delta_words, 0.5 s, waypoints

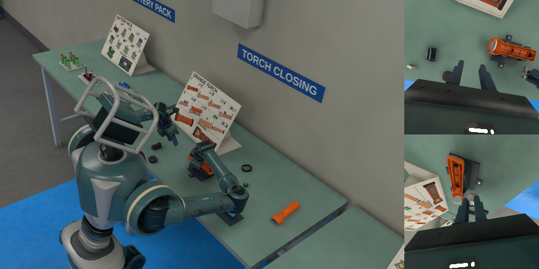R 39 1229 1519, -13 82 55, -46 45 -77, 14. L -76 1207 1651, 28 93 22, 62 0 -79, 36. Base. Camera 1339, 3 58 82, 100 -5 0

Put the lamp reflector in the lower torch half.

R left 10 up 14 away 38 tipaway 1 cw 10 tipleft 32 close 13 B500500500
